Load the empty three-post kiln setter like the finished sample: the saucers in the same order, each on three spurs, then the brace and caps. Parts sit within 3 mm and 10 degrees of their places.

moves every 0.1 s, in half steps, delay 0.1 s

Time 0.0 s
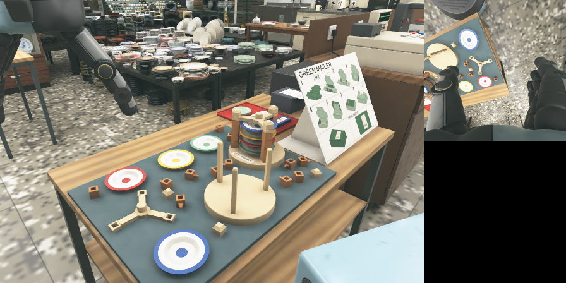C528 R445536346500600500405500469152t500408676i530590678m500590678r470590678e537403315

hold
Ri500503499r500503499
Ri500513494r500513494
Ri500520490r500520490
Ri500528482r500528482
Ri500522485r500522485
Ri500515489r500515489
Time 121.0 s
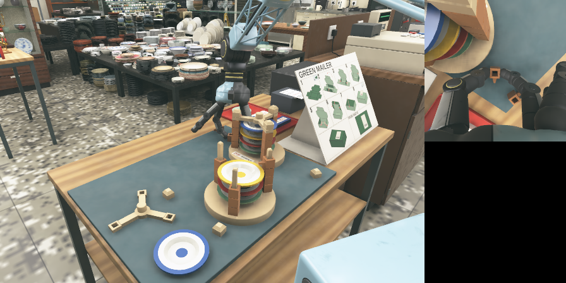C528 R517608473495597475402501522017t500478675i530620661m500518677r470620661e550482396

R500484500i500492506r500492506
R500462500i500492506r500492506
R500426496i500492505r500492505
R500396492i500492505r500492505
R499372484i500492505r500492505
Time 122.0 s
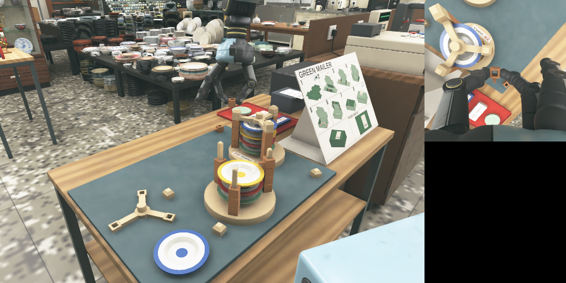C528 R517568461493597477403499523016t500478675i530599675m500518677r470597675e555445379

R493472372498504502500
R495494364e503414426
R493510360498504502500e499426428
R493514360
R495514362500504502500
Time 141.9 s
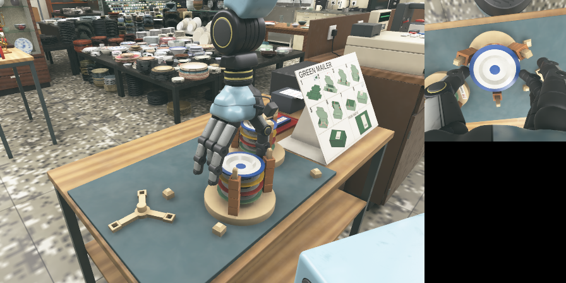C528 R515586392504599490417498445110t500431676i530594676m500564678r470594676e551418353

Rt500496500i500511494m500504500r500511494
R500490500t500496499i500520489m500506500r500519489
R500474498t500495499i500520489m500506500r500523486
R486456497500504500500i500515490r500519487
R462444491502508500500t500498500i500512491r500513491
R425452485504514502500t500498500i500510492m500495500r500509493
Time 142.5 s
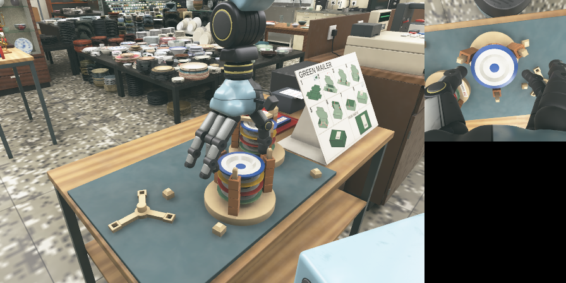C528 R515581392504599490416498446121t500426676i530615665m500570678r470616664e552416350

R391476476506520504500t500502500m500491500r500505496e445494468
R371506473506524506500t500506500m500488501
R363526471506524506500t500510500m500488501
R367538471506524506500t500511500m500488500
R371546471506524506500t500510500m500489500
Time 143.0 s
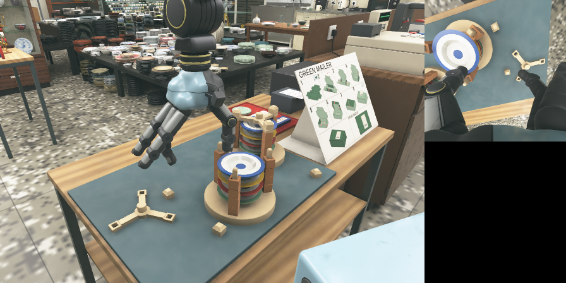C528 R485578386499600495407497462104t500431676i530625657m500558679r470625657e534417343

R381556474506522506500t500508500m500489500
R399566478504518506500t500508500m500489500
R429566485504514506500t500508500m500488500
R458556492t500510500m500488500
R480540497502504504500t500510500m500488500
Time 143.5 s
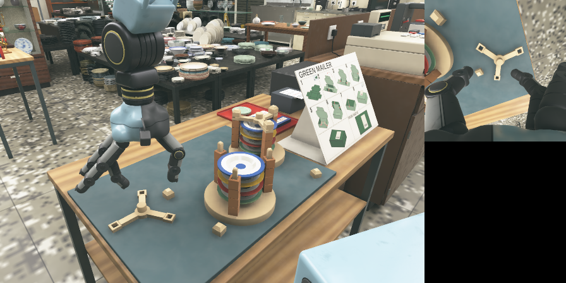C528 R460593381495600499403495478076t500442676i530625657m500542678r470625657e515429344

R494526500t500510500m500488500
R500518500t500510500m500494500
R502510500t500511500m500494500
R502504500t500512500m500496500
Rt500512500
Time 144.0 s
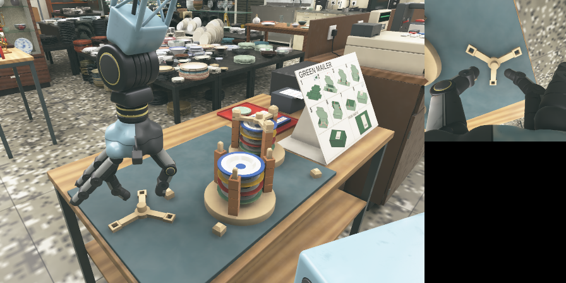C528 R458598381494600500402494479050t500456676i530625657m500529678r470625657e513432345

R500500500t500512500
Rt500502499m500497499
Rt500504498i500498502m500491497r500498502
R500502500t500503500i500500499m500499500r500499500
R500508500t500505500m500502500
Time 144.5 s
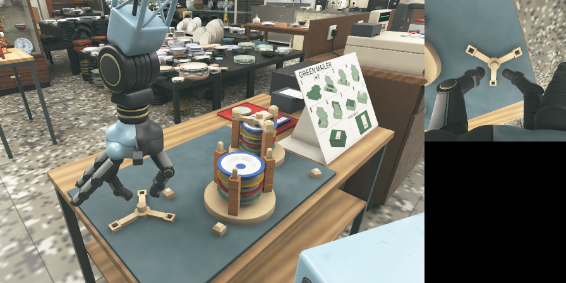C528 R458598381494600500402494479035t500466676i530624657m500524677r470625657e513432345

R500518500i500501499r500501499
R500530500t500501500m500501500r500503497
R500536500t500503499i500502499m500491498r500502498
R500534500t500502500i500503497m500498500r500503497
R500524500t500506500m500496501r500504496
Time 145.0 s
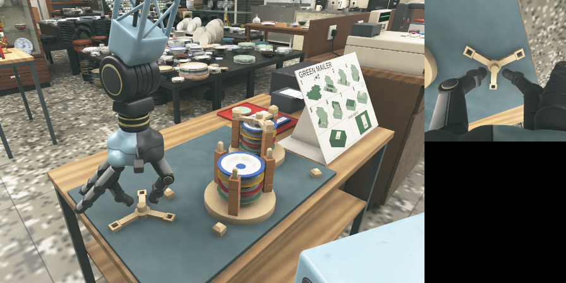C528 R458604381494600500402494479031t500470676i530622659m500524677r470621661e511435348

R500514500t500508501m500498502
Rt500510501m500497501
Rt500504500i500501499m500495500
Rt500505500m500500499
Rt500503499i500500501m500493498r500504496
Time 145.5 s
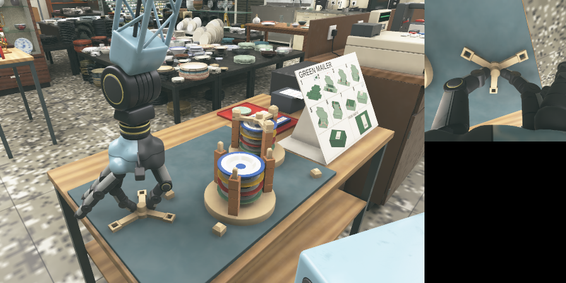C528 R458607381494600500402494479019t500478676i530624657m500520679r470620661e510437349

Rt500507497i500494505m500487495r500501499
Rt500511495i500493506m500480492r500497502
R500498500i500490508r500494504
R500486500t500511496i500493505r500494505
R504466502i500495503m500482493r500497502
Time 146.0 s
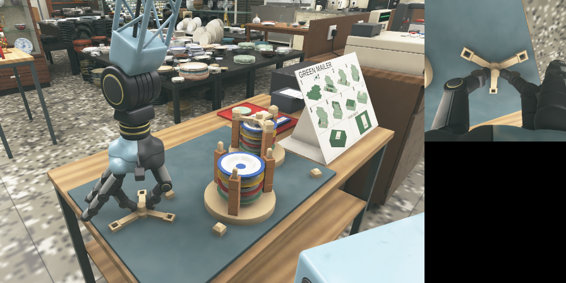C528 R458606381494600500402494479016t500479675i530611668m500518678r470610669e510437348

R514436503500498500500i500498501r500499501
R532412507500492500500e553438472
R556402512500486500500i500503498r500497502e575428475
R579404515500480500500
R599416518500474500500r500499501
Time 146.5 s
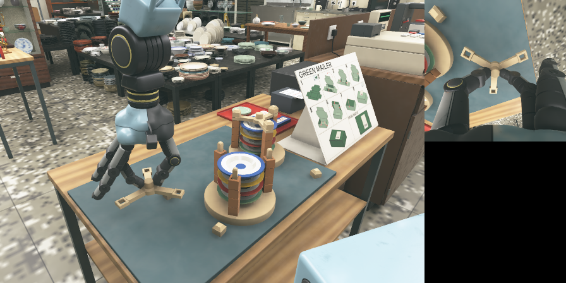C528 R468586383494600500405494470016t500479675i530604673m500518678r470608670e525422343

R609428520498472498500r500499501
R615438522498470498500
R617444524498470498500r500499500
R619448524500468498500
R619454524500470498500
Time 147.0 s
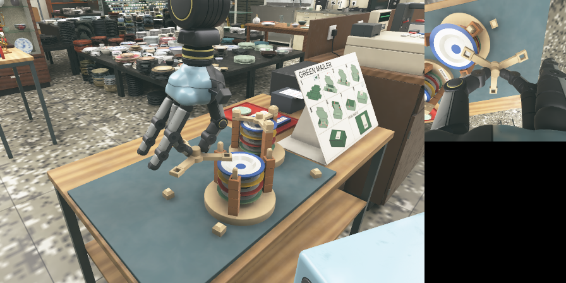C528 R496570388495600499416495446016t500479675i530604673m500518678r470606671e551410340

R605468520498474500500r500496502
R589484517498478500500r500494503
R558502512500484498500
R534514507500490498500r500495503
R512518504r500495502
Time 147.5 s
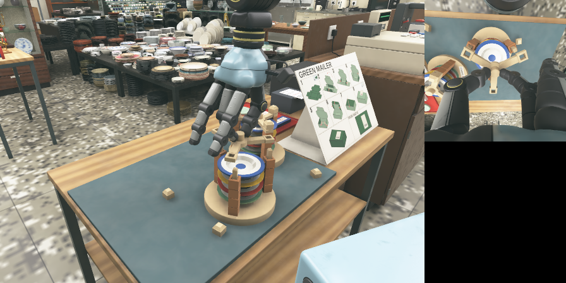C528 R516567391495600497426495433016t500479675i530604673m500518678r470601674e563407339

R506516504
R500510500
Rr500498501
R500502500
hold
